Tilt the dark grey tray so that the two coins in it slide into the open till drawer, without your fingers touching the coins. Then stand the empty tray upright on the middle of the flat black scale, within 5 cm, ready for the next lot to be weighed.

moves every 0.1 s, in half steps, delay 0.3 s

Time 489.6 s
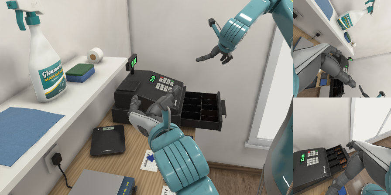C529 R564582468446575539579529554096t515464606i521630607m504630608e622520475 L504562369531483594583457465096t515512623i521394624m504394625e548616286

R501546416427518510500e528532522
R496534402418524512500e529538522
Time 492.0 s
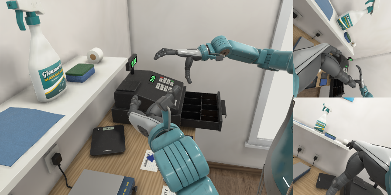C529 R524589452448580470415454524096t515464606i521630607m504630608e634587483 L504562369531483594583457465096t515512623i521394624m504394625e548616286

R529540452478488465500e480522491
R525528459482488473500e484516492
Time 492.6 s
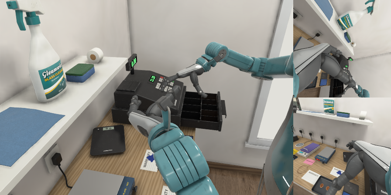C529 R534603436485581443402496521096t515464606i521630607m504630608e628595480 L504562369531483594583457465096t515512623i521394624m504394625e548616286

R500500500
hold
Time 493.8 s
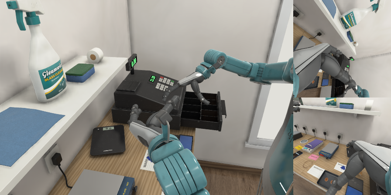C529 R535613435488580442402500520096t515464606i521630607m504630608e629602481 L503572369531483594583457465096t515512623i521394624m504394625e547622279

R500540502e499536506 L500540500e492536490
R500540502e499536506 L500540500e490536489
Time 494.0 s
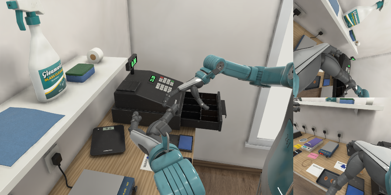C529 R535618435488580442402500520096t515464606i521630607m504630608e629607481 L503577369531483594583457465096t515512623i521394624m504394625e546626277

R500544500e499536504 L500542500e492538490
R500544498e499536504 L500544500e494540490
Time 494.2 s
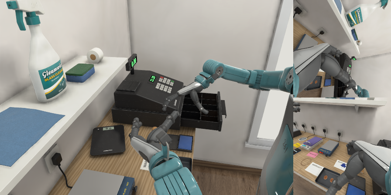C529 R535623435488580442402500520096t515464606i521630607m504630608e629610481 L503582369531483594583457465096t515512623i521394624m504394625e546630275

R500544500e499536504 L500544500e494538490
R500540500500500498500e499536504 L500542500e492538492
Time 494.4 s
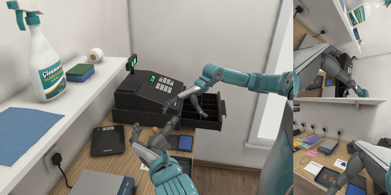C529 R535627435488580442402500520096t515464606i521630607m504630608e629614482 L503586369531483594583457465096t515512623i521394624m504394625e545634274

R500540500e499534506 L498540500e492538492
R500540500e501534504 L498540500e490538491
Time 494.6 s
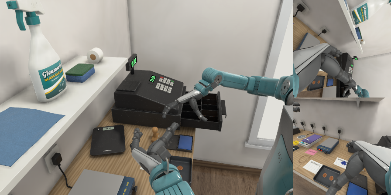C529 R535632435488580442402500520096t515464606i521630607m504630608e629618482 L503591369531483594583457465096t515512623i521394624m504394625e544638273

R500544500e503536505 L500544500e492538490
R500544500e503536505 L502544500e492538490
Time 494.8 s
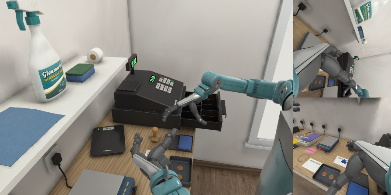C529 R535636435489581442402500520096t515464606i521630607m504630608e629622483 L503595369531483594583457465096t515512623i521394624m504394625e543642272

R500540500e501534504 L500540500e490538491
R500540500e501534504 L500540500e490538491
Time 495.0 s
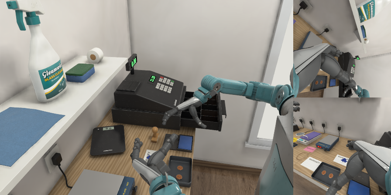C529 R535641435489581442402501520096t515464606i521630607m504630608e629626483 L503600369531483594583457465096t515512623i521394624m504394625e543647271

R500538500e503534505 L502538500e490536491
R500532500e500530506 L502532500e486532490
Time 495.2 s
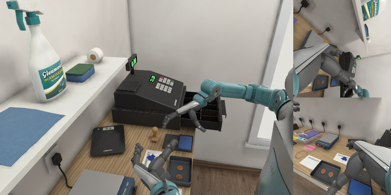C529 R535645435489581442402501520096t515464606i521630607m504630608e629629484 L503604369531483594583457465096t515512623i521394624m504394625e542651270

R502522500e500524506 L502522500e484524492
R502510500500500502500e501512504 Le489510493
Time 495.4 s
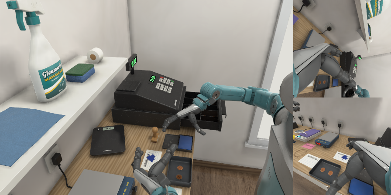C529 R535650435489581442402501520096t515464606i521630607m504630608e629633484 L503609369531483594583457465096t515512623i521394624m504394625e541655269

hold
hold
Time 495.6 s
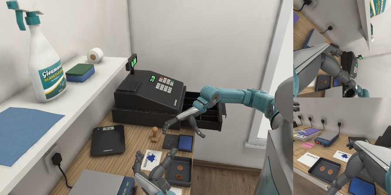C529 R535652435489581442402501520096t515464606i521630607m504630608e629636485 L504611369531483594583457465096t515512623i521394624m504394625e539657268

L500502498
R498502500
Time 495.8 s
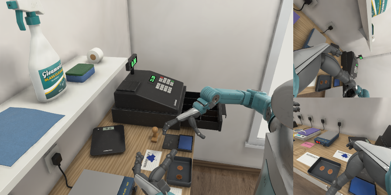C529 R535652435488580442402500520096t515464606i521630607m504630608e629636485 L504611369531483594583457465096t515512623i521394624m504394625e538657268

hold
R499504496t500503504i500494505m500496504
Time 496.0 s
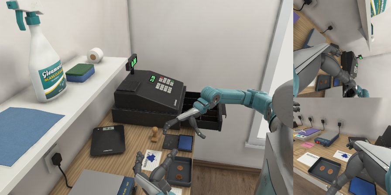C529 R535652435488580442402500520096t515464606i521630607m504630608e629636485 L504611369531483594583457465096t515512623i521394624m504394625e538657268

R496512484t500504505i500493506m500495505
R489524470t500504504i500493505
